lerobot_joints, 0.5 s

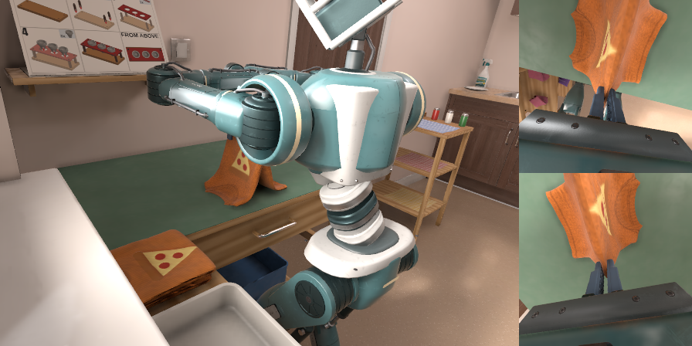R joints 91 9 -86 80 91 -95 -113, 472 23 171, -1 0 -100, -8 100 0, 8. L joints 95 18 -88 118 95 -92 104, 319 10 170, 1 2 -100, 8 -100 -2, 7. Torso joints 351. Base. Camera -465 638 516, 72 -57 -39, -60 -80 7
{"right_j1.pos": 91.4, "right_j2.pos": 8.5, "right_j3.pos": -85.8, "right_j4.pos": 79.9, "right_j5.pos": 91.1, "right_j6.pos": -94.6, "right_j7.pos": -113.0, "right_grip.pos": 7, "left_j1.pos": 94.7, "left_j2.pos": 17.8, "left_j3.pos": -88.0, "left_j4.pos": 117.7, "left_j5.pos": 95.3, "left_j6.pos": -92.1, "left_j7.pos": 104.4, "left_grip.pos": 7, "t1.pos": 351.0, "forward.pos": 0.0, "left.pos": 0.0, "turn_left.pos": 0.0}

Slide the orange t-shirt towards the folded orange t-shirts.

{"right_j1.pos": 96.0, "right_j2.pos": 7.9, "right_j3.pos": -83.7, "right_j4.pos": 78.3, "right_j5.pos": 94.9, "right_j6.pos": -98.2, "right_j7.pos": -113.3, "right_grip.pos": 4, "left_j1.pos": 98.8, "left_j2.pos": 17.5, "left_j3.pos": -83.0, "left_j4.pos": 116.2, "left_j5.pos": 101.6, "left_j6.pos": -95.9, "left_j7.pos": 103.6, "left_grip.pos": 5, "t1.pos": 353.2, "forward.pos": -0.1, "left.pos": 0.0, "turn_left.pos": 0.0}
